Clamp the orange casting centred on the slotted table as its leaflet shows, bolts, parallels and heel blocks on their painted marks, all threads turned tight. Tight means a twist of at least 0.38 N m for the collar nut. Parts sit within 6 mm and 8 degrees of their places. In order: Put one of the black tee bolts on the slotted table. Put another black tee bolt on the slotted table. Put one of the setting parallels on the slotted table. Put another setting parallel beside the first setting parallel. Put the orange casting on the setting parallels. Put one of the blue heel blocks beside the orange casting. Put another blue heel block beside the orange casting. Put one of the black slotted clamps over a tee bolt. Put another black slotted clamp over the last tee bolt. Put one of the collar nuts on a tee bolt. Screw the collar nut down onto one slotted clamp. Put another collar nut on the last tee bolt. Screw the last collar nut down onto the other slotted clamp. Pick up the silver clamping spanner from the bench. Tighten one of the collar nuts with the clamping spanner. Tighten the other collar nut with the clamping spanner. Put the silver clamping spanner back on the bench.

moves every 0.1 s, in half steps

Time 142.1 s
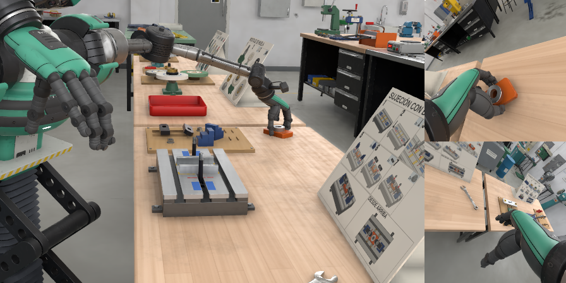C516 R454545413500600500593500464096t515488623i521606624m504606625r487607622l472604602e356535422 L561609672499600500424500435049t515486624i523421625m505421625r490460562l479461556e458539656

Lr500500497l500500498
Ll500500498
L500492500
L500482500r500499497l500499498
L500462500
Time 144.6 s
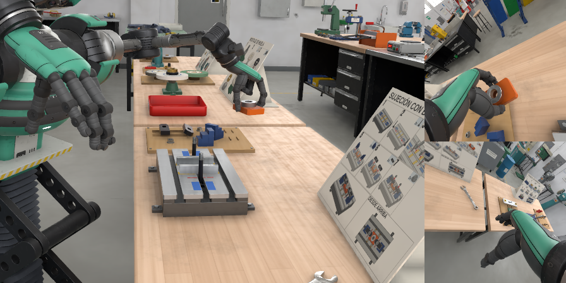C516 R454545413500600500593500464096t515488623i521606624m504606625r487607622l472604602e356535422 L527576606500600500409500459049t515486624i523421625m507421625r489458556l478458551e448539662

L449498394498512502500e543478476
Re498498500 L451498393498512502500e549468472
L449496394500514502500e552462463
L449496395500514500500e555460457
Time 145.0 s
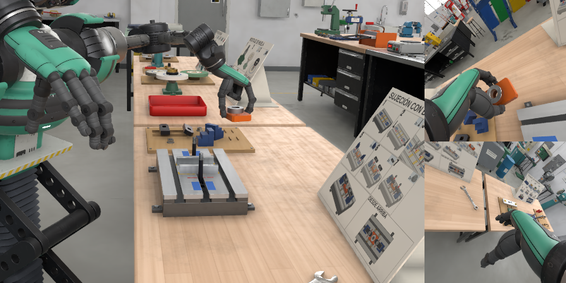C516 R454545413500600500593500464096t515488623i521606624m504606625r487607622l472604602e356535422 L517576585500600500406500467049t515486624i524421625m507421625r489458556l478458551e458533656

L449498394498514502500e558456448
L451496393498512500500
L449498395500512500500
L447498396500514500500
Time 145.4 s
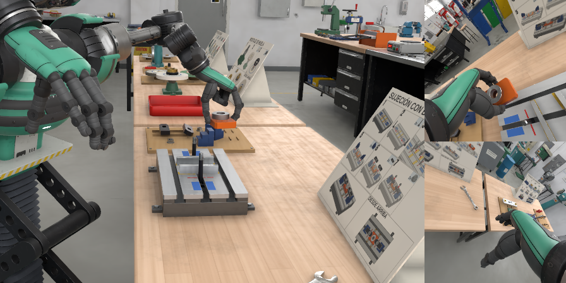C516 R454545413500600500593500464096t515488623i521606624m504606625r487607622l472604602e356535422 L506576564500600500403500475049t515486624i524421625m507421625r489458556l478458551e470524644

L449498395498514500500e554460415
L453506401498512502500e549468411
L459524414498510502500e542480414
L468540437500508500500e532494436
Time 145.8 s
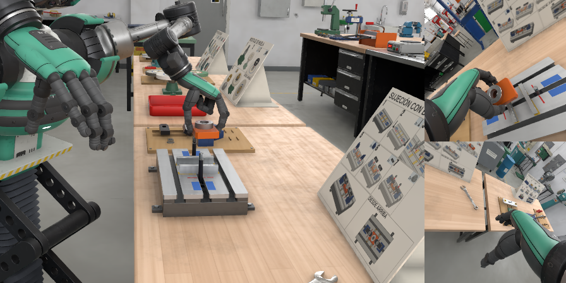C516 R454545413500600500593500464096t515488623i521606624m504606625r487607622l472604602e356535422 L497578545500600500401500483049t515486624i524421625m507421625r489458556l478458551e480518626

L481548464498506500500
L492542485
L497526494
L498514498
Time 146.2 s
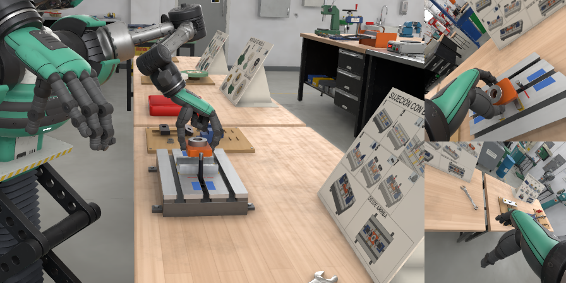C516 R454545413500600500593500464096t515488623i521606624m504606625r487607622l472604602e357536422 L494586540500600499401500486049t515486624i524421625m507421625r489458556l478458551e483520620

L498506500
hold
hold
hold
hold
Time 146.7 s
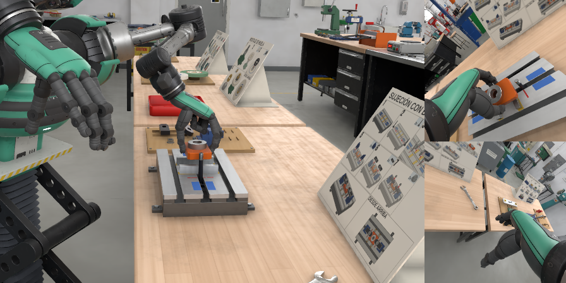C516 R454545413500600500593500464096t515488623i521606624m504606625r487607622l472604602e357536422 L494587540500600499401500486049t515486624i524421625m507421625r489458556l478458551e483520620

L500498500
hold
hold
L500498502
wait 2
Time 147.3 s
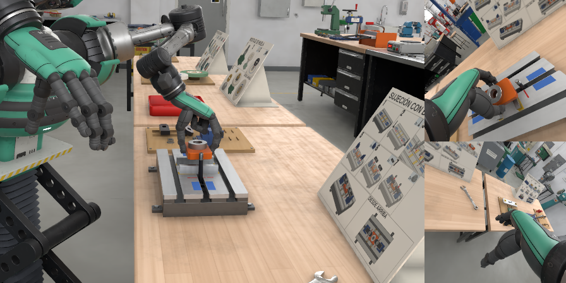C516 R454545413500600500593500464096t515488623i521606624m504606625r487607622l472604602e357536422 L494587540500600499401500486049t515486624i524421625m507422625r489458556l478458551e483520620

L500498500
hold
L500500500502500500500
L498502500
L498506502504500500500
L498510502504502500500
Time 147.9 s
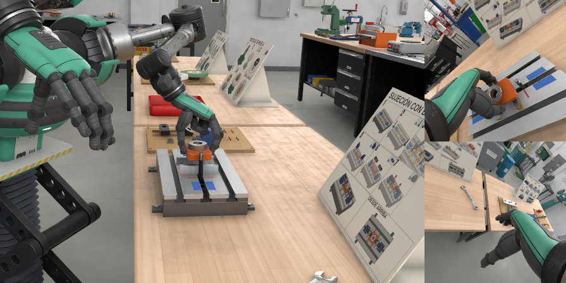C516 R454545413500600500593500464096t515488623i521606624m504606625r487607622l472604602e357536422 L494588540500600501401500486049t515486624i524421625m507422625r489458556l478458551e484521619

L498512502504502500500
L498510500
L500508500502500500500
L500506502
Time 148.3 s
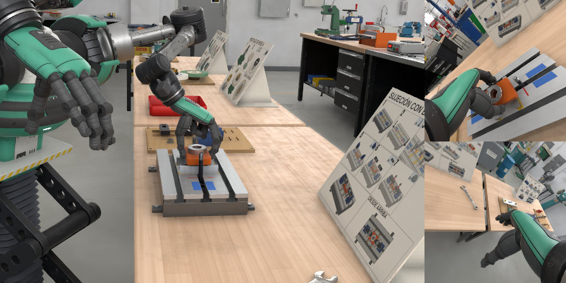C516 R454545413500600500593500464096t515488623i521606624m504606625r487607622l472604602e357536422 L494591540500600503401500487049t515486624i524421625m507422625r489458556l478458551e484521618

L500506502
hold
L500502500
hold
